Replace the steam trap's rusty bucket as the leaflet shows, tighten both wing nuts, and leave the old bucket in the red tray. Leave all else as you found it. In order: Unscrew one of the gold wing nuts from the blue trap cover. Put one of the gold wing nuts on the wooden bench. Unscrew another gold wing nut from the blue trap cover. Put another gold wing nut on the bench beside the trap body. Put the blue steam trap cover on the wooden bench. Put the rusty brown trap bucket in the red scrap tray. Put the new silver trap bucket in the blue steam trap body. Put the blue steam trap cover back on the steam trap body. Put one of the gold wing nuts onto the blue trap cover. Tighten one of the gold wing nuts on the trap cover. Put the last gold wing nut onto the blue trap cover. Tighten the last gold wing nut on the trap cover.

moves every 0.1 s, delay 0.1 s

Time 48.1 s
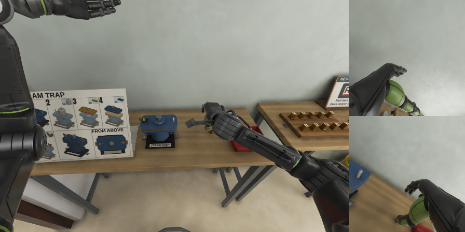C543 R535602357502593538501462593063t515508624i524585625m506587625r490540566l479539560e601591286 L466497356596489526524482405096t515512623i521394624m504394625r487393622l472396602e407568297 E498543

R456471499488497500500t500503500i500496500m500495500e455481536
R450483499490498500500t500503500m500496500e450487530
R447492499493498500500t500499500i500500501m500500501e449490523
R446499499494499500500t500507500i500496500m500497500r500501499l500500499e450492517
R446499499494499500500t500502500i500499500m500499500r500501500l500501500e453485515
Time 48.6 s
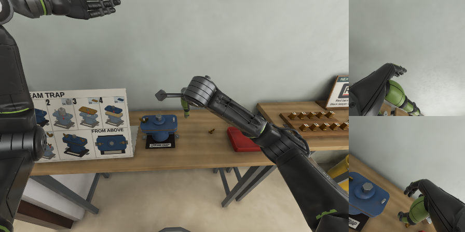C543 R510590356501598518496482598049t515514624i524578626m506579625r490540566l479539560e578582303 L466497356596489526524482405096t515512623i521394624m504394625r487393622l472396602e408568297 E498543

R446499499494498500500t501510499i499495499m500494499r500500499l500500499e459474514
R447499499494498501500t500499500i500502500m500499500r500500501l500500501e459472511
R447499499494499501500i500502500m500501500e455480505
R447500499494498501500e451479502
R456504499495498501500e463479500
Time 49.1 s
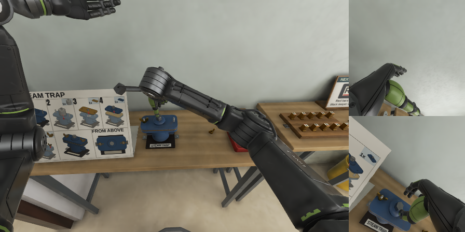C543 R481590356501600506493494600043t515518624i524576625m506576625r490540566l478539560e553571310 L466497356596489526524482405096t515512623i521394624m504394625r487393622l472396602e408568297 E498543

R475511499497500501500e480485500
R491513500499500501500e494494500
R499507500
hold
hold
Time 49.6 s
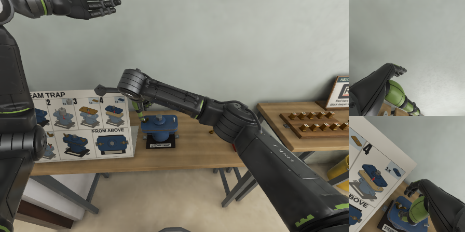C543 R467595356501600500492500600046t515516624i524577625m506578625r490540566l478539560e543564310 L466497356596489526524482405096t515512623i521394624m504394625r487393622l472396602e408568297 E498543

hold
R501500508e498493501
R501501519e497487501
R501501526e493482501
R500502525e490482500
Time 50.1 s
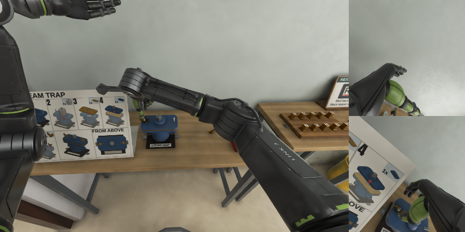C543 R467595360500600500492500600046t515516624i524577625m506578625r490540566l478539560e542561310 L466497356596489526524482405096t515512623i521394624m504394625r487393622l472396602e408568297 E498543

R499507516e494486499
R499512505e495494500
R498512498e498500499
R498509496500501501500e498501499
R499505497e498501499
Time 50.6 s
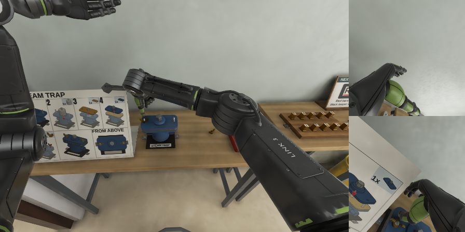C543 R466600367501600500491500600046t515516624i524577625m506578625r490540566l478539560e540556310 L466497356596489526524482405096t515512623i521394624m504394625r487393622l472396602e408568296 E498543

R500501498500500500500e499500499
hold
hold
hold
hold
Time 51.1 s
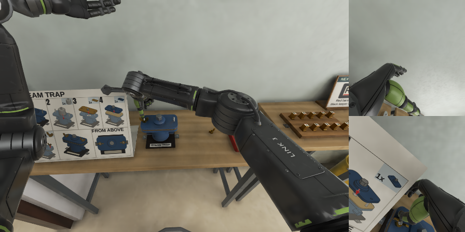C543 R465602366500600500492500600046t515516624i524577625m506578625r490540566l478539560e539555310 L466496356596489526524482405096t515512623i521394624m504394625r487393622l472396602e408568297 E498543

R502499499
R503500499
hold
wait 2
R497498496
R494498493
